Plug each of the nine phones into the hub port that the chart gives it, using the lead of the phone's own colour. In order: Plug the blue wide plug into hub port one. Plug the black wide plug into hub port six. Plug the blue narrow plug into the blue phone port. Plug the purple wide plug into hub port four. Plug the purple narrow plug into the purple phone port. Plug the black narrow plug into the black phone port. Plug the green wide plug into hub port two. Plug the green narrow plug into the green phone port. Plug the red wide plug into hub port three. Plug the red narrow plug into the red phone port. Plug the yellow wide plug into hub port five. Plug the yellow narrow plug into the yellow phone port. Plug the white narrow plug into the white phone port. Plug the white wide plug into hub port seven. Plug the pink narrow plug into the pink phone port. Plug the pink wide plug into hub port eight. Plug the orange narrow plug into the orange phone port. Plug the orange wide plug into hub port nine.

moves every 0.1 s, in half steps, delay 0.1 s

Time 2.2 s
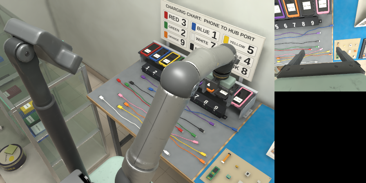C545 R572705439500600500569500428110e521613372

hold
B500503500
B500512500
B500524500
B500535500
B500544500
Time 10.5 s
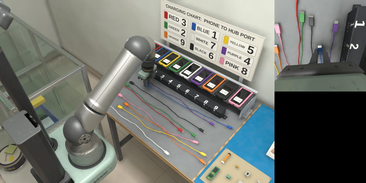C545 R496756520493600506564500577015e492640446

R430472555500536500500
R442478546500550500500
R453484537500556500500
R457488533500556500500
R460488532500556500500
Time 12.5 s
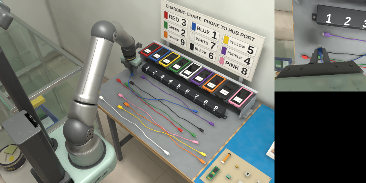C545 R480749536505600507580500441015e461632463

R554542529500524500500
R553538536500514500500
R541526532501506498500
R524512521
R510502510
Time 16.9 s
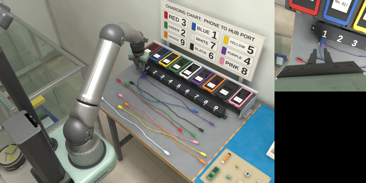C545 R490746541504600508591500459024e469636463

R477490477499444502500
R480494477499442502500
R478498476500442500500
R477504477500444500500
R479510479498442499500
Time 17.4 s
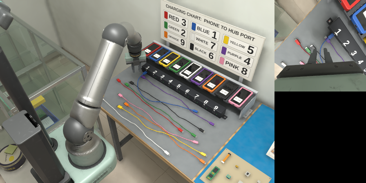C545 R484743534498600509598500518024e473632456

R480518480498444499500
R480530480500450500500
R485538483499458502500
R489542489499474502500
R494540495
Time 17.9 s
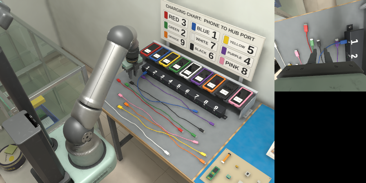C545 R478749528495600506578500563024e478634454

R497524498
R501508498
hold
R500500500
hold
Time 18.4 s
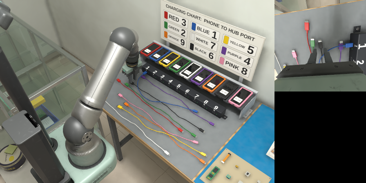C545 R478755527494600506575501566024e479636456

hold
hold
R499500502
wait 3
R496516505501494498497
R494532508501490498500
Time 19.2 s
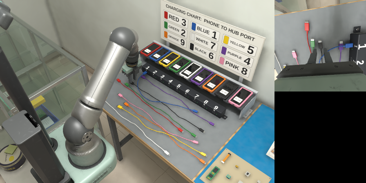C545 R478755528494600506575501566024e479636456

R494536508
R498528506502498501500
R500516503502498501500
hold
hold
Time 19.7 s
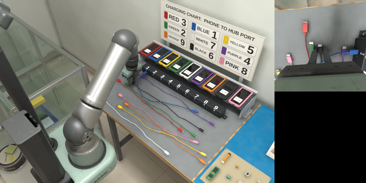C545 R477762529494600507572500570021e480641460

R500500500500500500479
hold
hold
hold
R501496498
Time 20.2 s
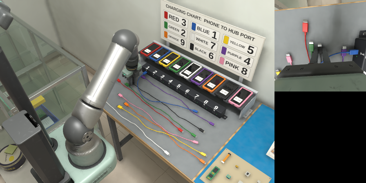C545 R477762529494600507572500570015e480641460

R506478492
R517460481500504500500
R541454461500520500500
R558458444500538500500
R566468437500548500500
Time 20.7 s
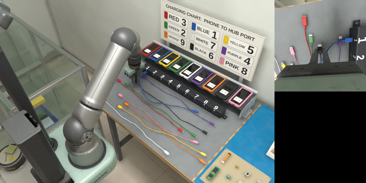C545 R483754523495600507579499562015e480635454

R566480440498552499500
R572488442497556500500
R575492442500556500500
R576498440500554500500
R578502441500554500500
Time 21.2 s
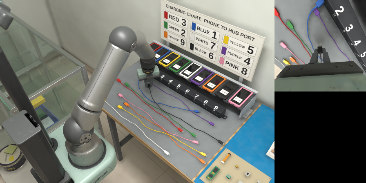C545 R503749506499600509599500515015e481627442

R579504447500554500500
R578506451500554500500
R576510457498554499500
R572514462498554499500
R566516467500552500500
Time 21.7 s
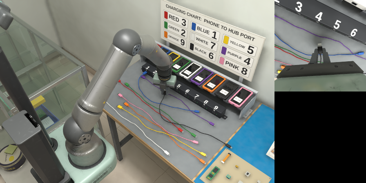C545 R524751493503600508593500463015e484627438

R562518472500552500500
R562522482500546500500
R559524492501534498500
R548520499500518497500
R534516508498506499500e524526506
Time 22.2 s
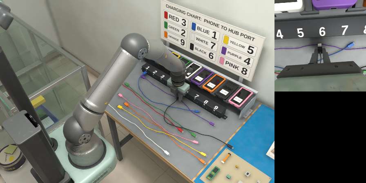C545 R541757488506600506570500429015e490634440

R517508511e517516501
Re506506499
hold
hold
R500500500
R503500502
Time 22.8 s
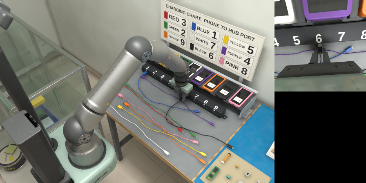C545 R545758489507600505570499428015e493637441

R505502506
R507502508
R507500508
R508500509
R510500510
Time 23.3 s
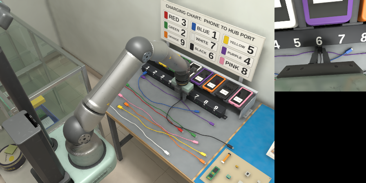C545 R546758490507600505570499428015e494638442

R511500511
R513500513503500500500
R515502514
R515502514
R517502518
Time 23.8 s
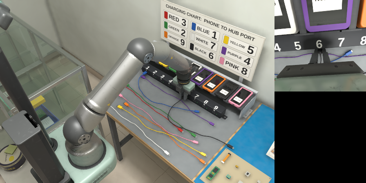C545 R547758492505600505570500428015e495640442

R520502520
R503502502502500497500
hold
hold
hold
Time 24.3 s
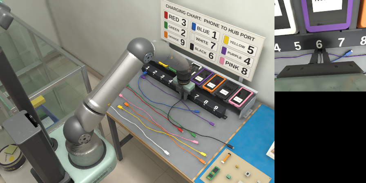C545 R547758492506600505570500428015e495640442

hold
hold
R499500502501500498500
R498500499
R498500499501500498500
hold
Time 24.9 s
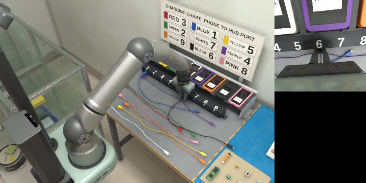C545 R547759492506600506570500428015e495640442

hold
R498500499500500500510
R498500499500500500505
hold
hold
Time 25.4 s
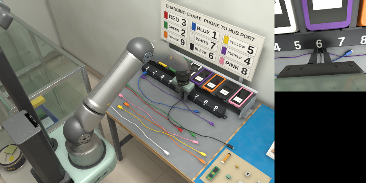C545 R547759492507600506570499428020e494639442

R495486496
R488460493500504500500
R477444487500518500500
R468446483500540500500
R462456483500554500500
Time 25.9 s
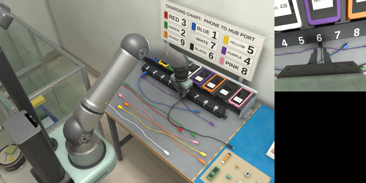C545 R544750489507600505562500421020e490634440

R457466487499558502500
R454478487499560502500
R450486489500560500500
R449496491500558500500
R448508492500558500500
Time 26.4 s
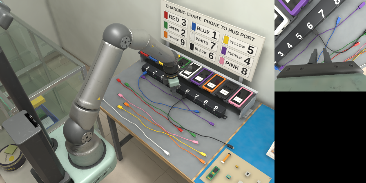C545 R531743486509600501510500401020e476624442

R451522495500556500500
R454536497500548500500
R467546497500534500500
R483546499500516500500
R493534500
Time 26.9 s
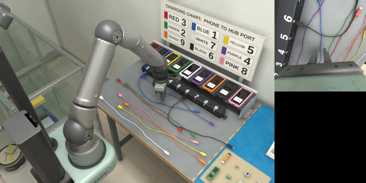C545 R520751485509600497468500405020e468624449

R497516500
R500502500500500500500
hold
R500500500
R495508504
R484524508502500501500
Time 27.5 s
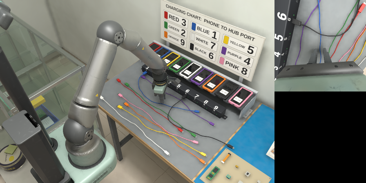C545 R519754485509600497468500405020e469626451

R480534510
R488534506
R495524504
R499512502
hold
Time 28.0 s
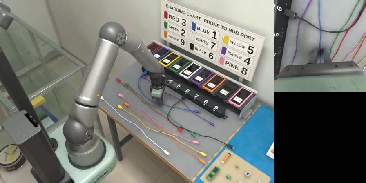C545 R516762486508600498467500405020e470630455

hold
R500500500500500500480
hold
hold
hold
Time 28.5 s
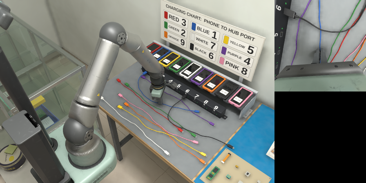C545 R516762486508600498468500405003e470630455

R488494503
R468484508
R448478515
R434484517
R425490515
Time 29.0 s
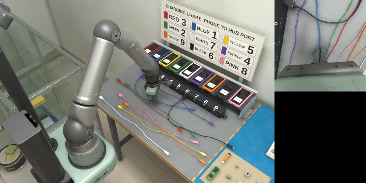C545 R507759489508600498468501405003e465627455

R421496515
R421498515
R421502510
R421504505
R422506503
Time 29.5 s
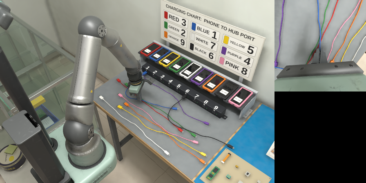C545 R486758492508600498467500405003e452623457

R432508500499500502500
R446506498
R467504497
R486502499
hold
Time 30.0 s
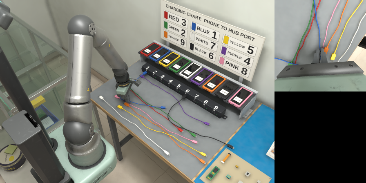C545 R471760492508600497468500405003e443622457

hold
hold
R500500500500500500517
hold
hold
hold
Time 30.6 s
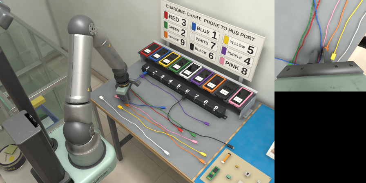C545 R471760492508600497468500405020e442622457

R500488497
R498466493
R511444483500498500500
R539434472500494500500
R570440465500492500500
